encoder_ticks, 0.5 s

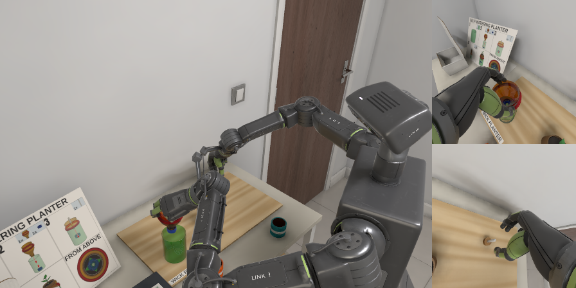R joints 95 35 -110 83 -118 73 -89, 601 -244 128, -8 2 -100, 81 -58 -8, 48, tips 15 15 124, 24 78 125, 6 78 126, -10 40 66, -21 39 60. L joints 68 31 -65 107 27 -95 120, 582 108 219, 41 -37 -83, -66 -75 1, 66, tips 15 -8 124, 24 -88 126, 7 -90 126, -10 -42 56, -22 -42 51. Torso joints 458. Base. Camera 58 805 982, 40 -76 -52, -88 -47 1
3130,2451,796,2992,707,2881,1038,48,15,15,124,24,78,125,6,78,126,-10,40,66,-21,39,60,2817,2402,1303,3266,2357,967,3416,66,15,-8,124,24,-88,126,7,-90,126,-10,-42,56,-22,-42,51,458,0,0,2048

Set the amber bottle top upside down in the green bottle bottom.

3119,2435,767,3003,636,2873,1055,49,15,15,124,24,79,125,7,78,126,-10,40,66,-21,39,60,2816,2403,1304,3266,2358,967,3417,51,16,-18,124,23,-83,126,6,-83,125,-10,-42,56,-21,-41,51,458,0,0,2048
